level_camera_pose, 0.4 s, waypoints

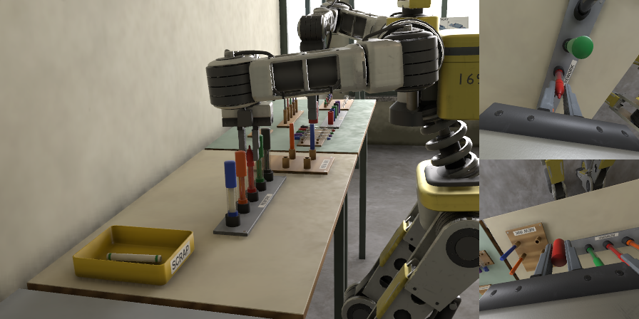R 171 282 1360, 0 100 1, -29 1 -96, 23. L 6 346 1229, 1 100 0, 98 -1 -18, 17. Base. Camera 464, -1 28 96, 100 5 0
R543570590500600501471501404023 L502586557501600500598499482017 B500500500

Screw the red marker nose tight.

R543571590500600501471500404000 L502587557501600500542500409000
